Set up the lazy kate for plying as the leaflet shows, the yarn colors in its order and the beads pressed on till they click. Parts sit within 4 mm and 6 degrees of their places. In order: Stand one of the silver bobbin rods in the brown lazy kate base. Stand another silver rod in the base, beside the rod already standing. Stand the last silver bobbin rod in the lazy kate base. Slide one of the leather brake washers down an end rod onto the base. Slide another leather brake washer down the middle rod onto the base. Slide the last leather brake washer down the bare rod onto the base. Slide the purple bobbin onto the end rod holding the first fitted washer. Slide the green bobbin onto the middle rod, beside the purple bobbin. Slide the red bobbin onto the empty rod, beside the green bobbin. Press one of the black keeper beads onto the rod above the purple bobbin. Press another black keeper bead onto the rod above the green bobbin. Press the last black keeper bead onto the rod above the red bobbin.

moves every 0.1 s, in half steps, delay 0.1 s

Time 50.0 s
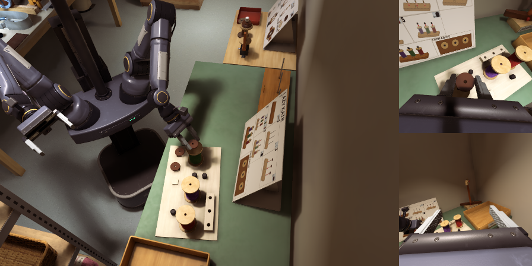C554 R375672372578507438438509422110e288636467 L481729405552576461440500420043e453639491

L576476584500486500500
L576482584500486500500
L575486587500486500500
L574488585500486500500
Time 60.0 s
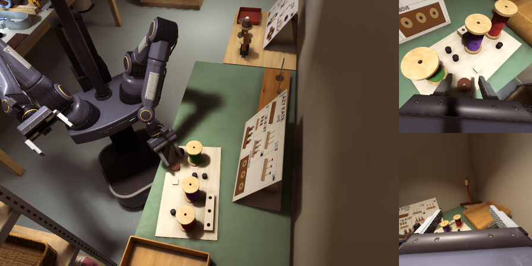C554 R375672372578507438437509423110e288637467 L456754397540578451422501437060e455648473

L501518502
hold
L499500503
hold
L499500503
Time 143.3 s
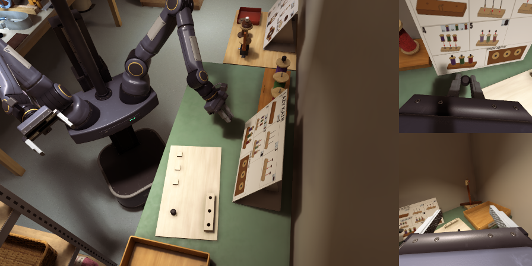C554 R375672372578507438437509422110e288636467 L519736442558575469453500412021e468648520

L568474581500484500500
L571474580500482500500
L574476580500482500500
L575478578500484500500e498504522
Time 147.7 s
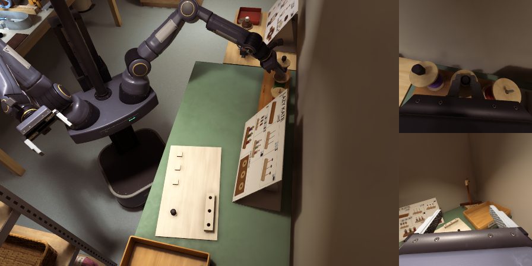C554 R375672372578507438437509422110e288636467 L584730501568573493490500401021e477665537

L499498503
L498488501
L498486501
hold
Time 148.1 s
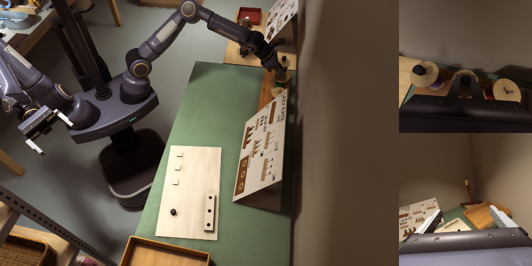C554 R376672372578507438437509422110e288637467 L585729501566575493490500400021e477665537

hold
hold
L496500500
L496504500
L496504500
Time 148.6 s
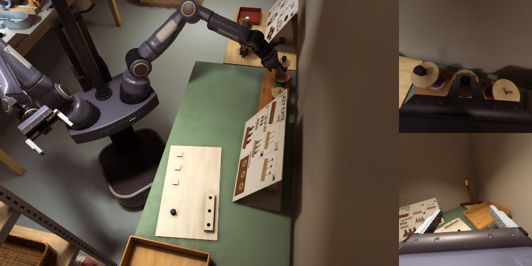C554 R375672372578507438437509422110e288637467 L585729501566575493490500400021e477665537

L498502501500500500521
hold
hold
L496498500
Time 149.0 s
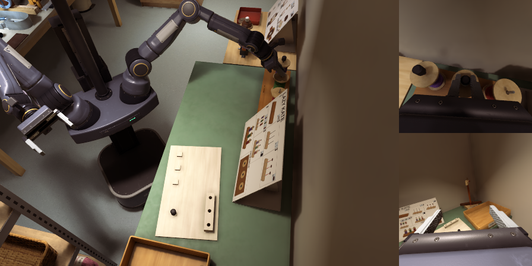C554 R375672372578507438437509422110e288637467 L585730501566575493490500400025e477665537

hold
hold
L496496500
L485484501
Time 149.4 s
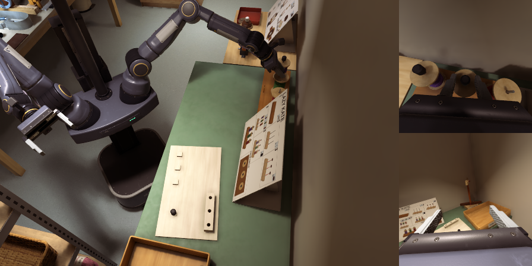C554 R375672372578507438437509422110e288637467 L585730501566575493490500400042e477665537

L470470499
L445466480500504500500
L427468458500508500500
L419480440500508500500
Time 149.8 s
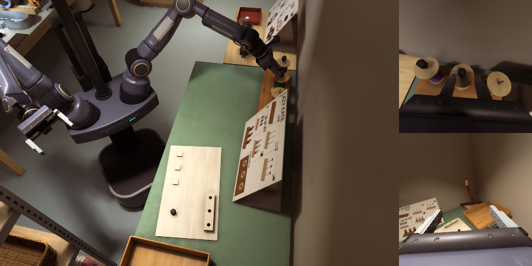C554 R375672372578507438437509422110e288637467 L578726500566575493489500401042e472659537

L419494428500510500500
L423506419500512500500e476472481
L424512416499512503500
L427516417499512503500
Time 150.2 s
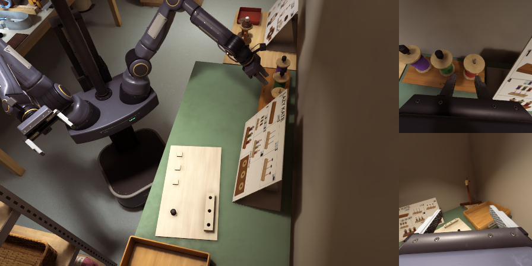C554 R375672372578507438437509423110e288637467 L562724485565575488482500402042e464649533

L428516414500514500500
L429516416500514500500
L430518418500514500500
L430518418500516500500
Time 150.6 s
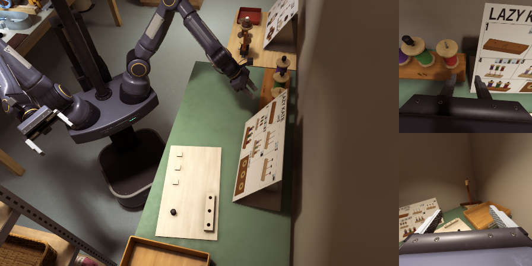C554 R375672372578507438437509423110e288637467 L545728464563575481471500404042e463646528

L429518416500516500500e516508480
L428518414498516501500e522512479
L431518417498516501500e524514473
L429518416500518500500e526516468
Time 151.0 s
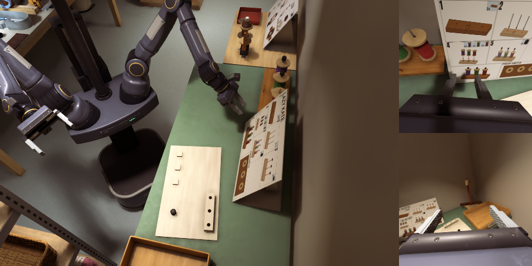C554 R375672372578507438437509422110e288637467 L530732445560575473460500408042e466647523

L430518418500518500500e528520464
L428516414500518500500e529522457
L428518414500518500500e529526452
L426518415499518498500e528528448
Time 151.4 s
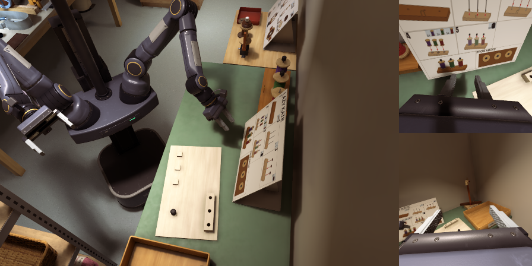C554 R375672372578507438437509423110e288636467 L515736427557575466448500414042e472651515

L427516417499516498500
L427516417498516501500
L430518418498518501500
L430518418500518500500
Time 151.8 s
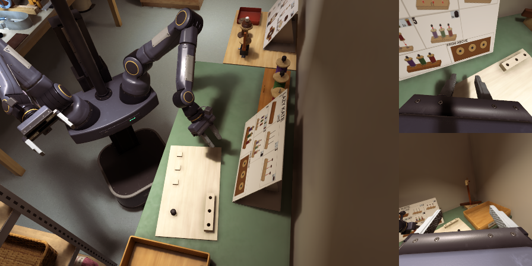C554 R375672372578507438437509423110e288636467 L499741408552575459438500422042e477658502

L429516416500516500500e510538426
L427516417500514500500
L429516420499514498500
L429516420499514498500
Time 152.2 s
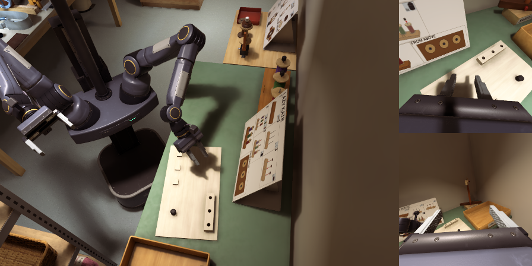C554 R375672372578507438437509423110e288637467 L484745390547575453429500429042e479665486

L429518416498514501500
L430516418498514501500
L427518417500514500500e475542422
L431518420499512498500e470542425
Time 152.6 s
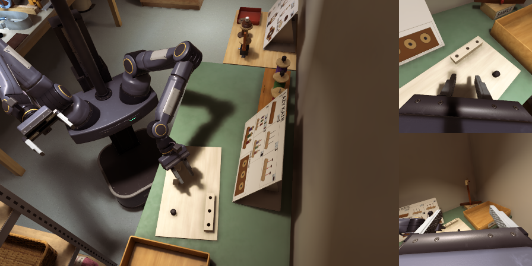C554 R375672372578507438437509423110e288637467 L469749371542575448422500437042e475672469

L433520420497510499500e462540427
L443522429498508501500e463540436
L456524440500506500500
L474524457500506500500
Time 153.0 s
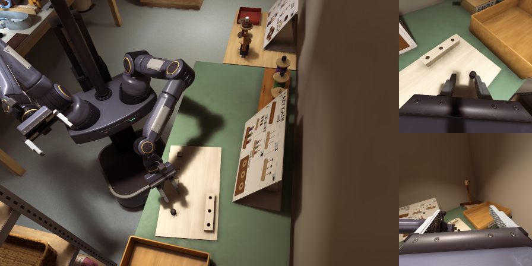C554 R375672372578507438437509423110e288637467 L456754355538575445418500443042e468681453

L489520476
L498510492
hold
hold
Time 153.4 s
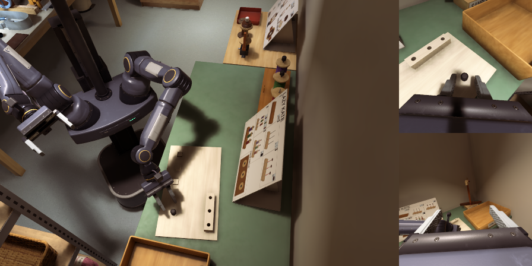C554 R375672372578507438437509422110e288637467 L453758350537575445417500444042e464686448

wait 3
L502500504
L503500505
hold
hold
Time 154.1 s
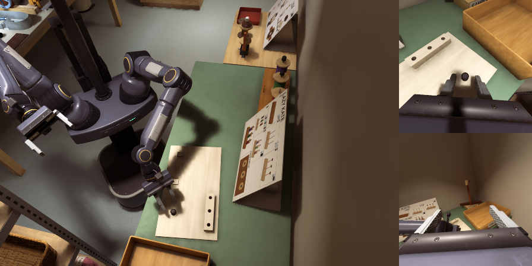C554 R375672372578507438437509422110e288637467 L454758350537575445417500444042e465686448

hold
L505518493
L512538484
L514544483
L511536487
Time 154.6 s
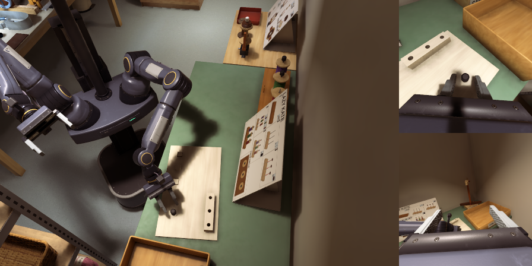C554 R375672372578507438437509422110e288637467 L454761349537575445417500444042e464689447

L505522493
L501508497
hold
hold
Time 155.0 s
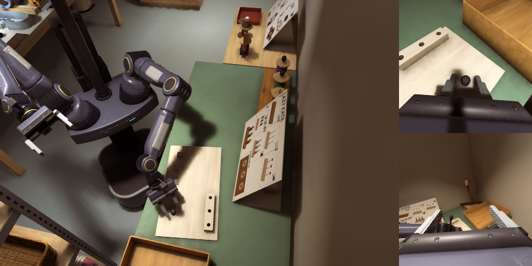C554 R375672372578507438437509422110e288637467 L456768346537575445417500444042e463693445

L501498502500500500460
L501498502500500500460
L499498503500500500460
L499500503500500500468
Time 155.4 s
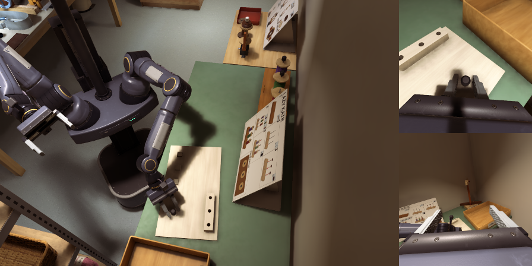C554 R375672372578507438437509422110e288637467 L456768346537575445417500444025e463693445

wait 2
L501496502
L501482506
L505466513
L515454540499496498500
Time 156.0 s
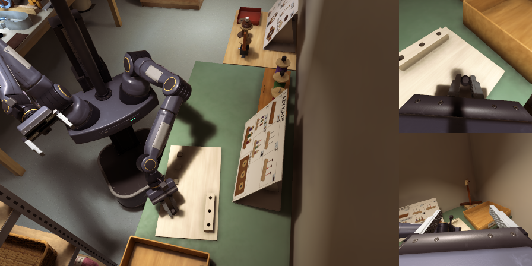C554 R375672372578507438437509422110e288637467 L456766346537575445417500444021e464692445

L525450566500494500500
L534452586500492500500
L537456596500490500500
L538458598500490500500e537450576
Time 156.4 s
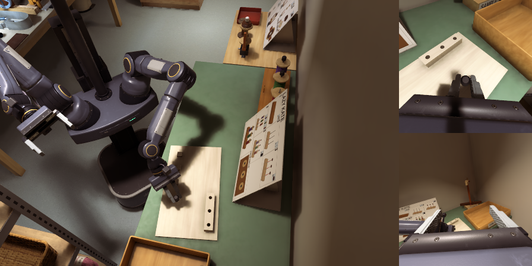C554 R375672372578507438438509422110e288637467 L461757359540574446419500441021e470682455

L539458600500490500500
L539458600500488500500
L539458600501486502500
L541458599501486502500
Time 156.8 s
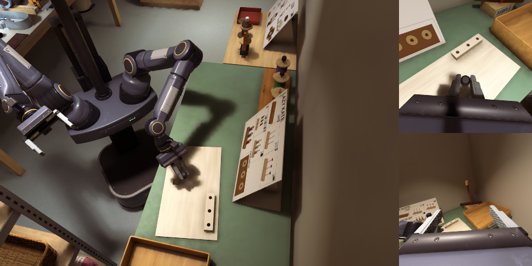C554 R375672372578507438438509422110e288636467 L469748380544574449424500435021e476670472

L543458599500486500500
L545460594500486500500
L549458594502486499500e483450594
L555460591502486499500e477454590
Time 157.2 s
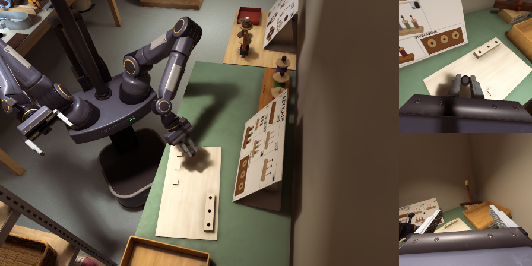C554 R375672372578507438438509422110e288636467 L478739400548574453431499428021e475658492

L561460590500484500500e464452588
L562462584500484500500e455454580
L568462581500484500500e448456572
L573462579500486500500e447460561
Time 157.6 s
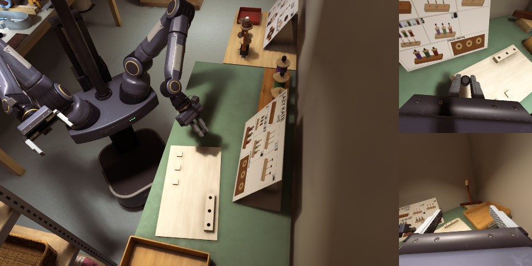C554 R375672372578507438437509422110e288637467 L491731419553574459439500421021e468648510

L575464575500484500500e449466549
L581464572502484499500e452474538
L586464569502484499500e461482528
L588466564500484500500e476488522
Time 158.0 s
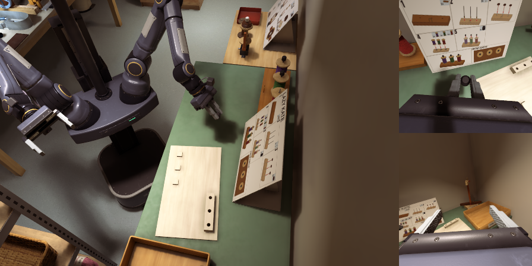C554 R375672372578507438437509422110e288637467 L507723435557574466449500414021e457640521

L588468561500486500500e489494517
L591470557500486500500e501502513
L594470555499486498500e511510512
L594472551499486498500
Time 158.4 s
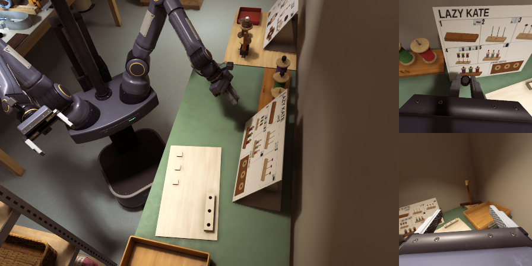C554 R375672372578507438437509422110e288636467 L527716449560575472458500409021e454639525

L596474550502486499500
L596478550502488499500
L596484550499488498500
L599490551499488498500
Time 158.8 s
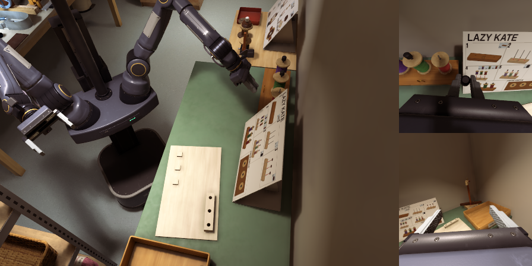C554 R375672372578507438437509422110e288636467 L548711459563575478467500406021e460644527

L595500548500488500500
L591516546502490499500
L582532541501492497500
L558546530499494498500
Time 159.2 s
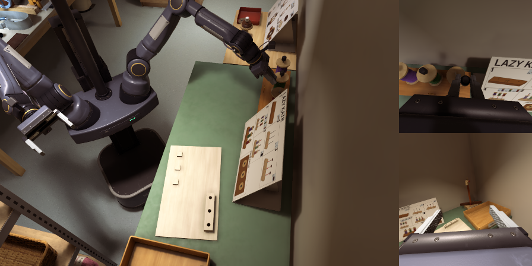C554 R375672372578507438437509422110e288636467 L566711469564575483475500403021e471653528

L533552518499494498500
L512544509
L502530504
L497514499
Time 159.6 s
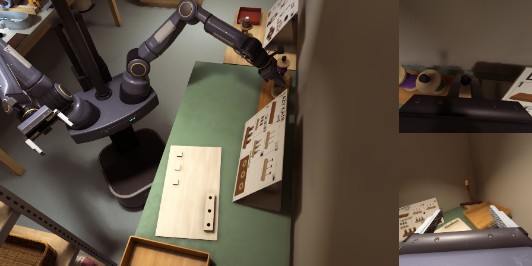C554 R375672372578507438437509422110e288636467 L578723475565574486479500402021e477661527

hold
hold
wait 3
L496496500
hold
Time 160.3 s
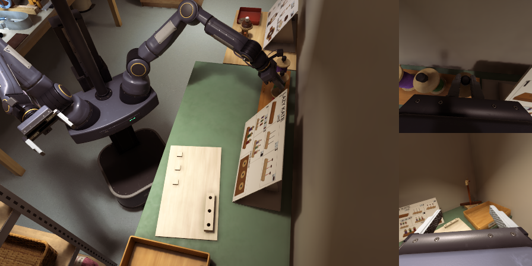C554 R375672372578507438437509422110e288636467 L578725475566574486479500402021e478661527

hold
hold
L498504501
L498510501
L498516501
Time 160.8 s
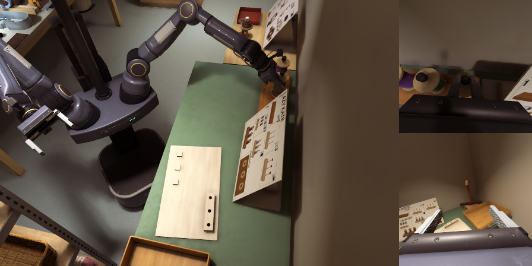C554 R375672372578507438437509422110e288636467 L578724475566574486479500402021e478661527

L497518499
L497512499
hold
hold
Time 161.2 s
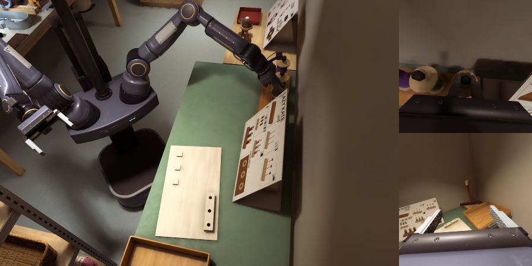C554 R375672372578507438437509422110e288636467 L578729475566574486479500402021e479662527

L498506501
L498516501
L498522501
L496528502
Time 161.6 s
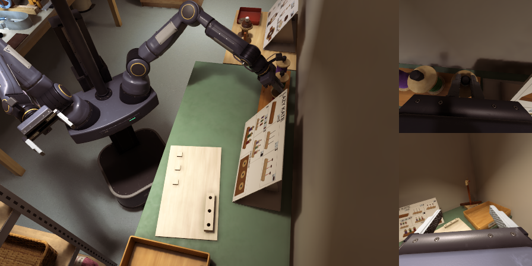C554 R375672372578507438437509422110e288636467 L578730474566573486479500402021e479663527

L497534504
L497540504
hold
L498536505
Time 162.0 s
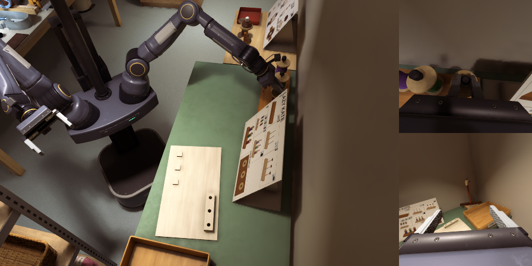C554 R375672372578507438437509422110e288636467 L578730474568572485479500402021e479662526

L500524504
L500510504e507512508
L499498503
L499488503
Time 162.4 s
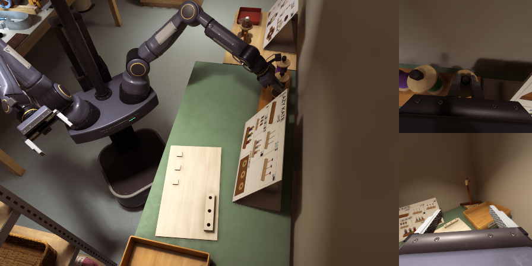C554 R375672372578507438437509422110e288636467 L578730474566573486479500402021e479663527

L498486501
hold
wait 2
L496500502
L496504502
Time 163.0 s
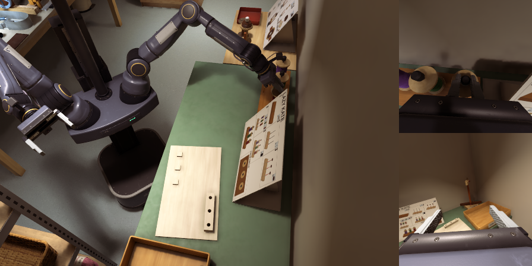C554 R376672372578507438437509422110e288636467 L578729474566574486479500402021e479663527

L496506502
L496502502500500500521
hold
hold
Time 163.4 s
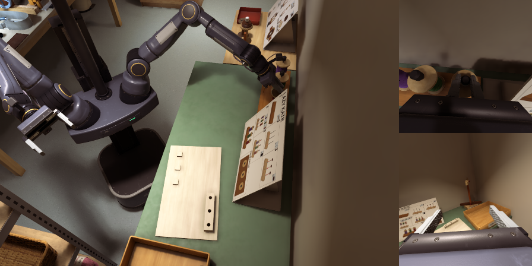C554 R375672372578507438437509422110e288636467 L578730475566574486479500402021e479663527

hold
hold
hold
L497496499
L492484502
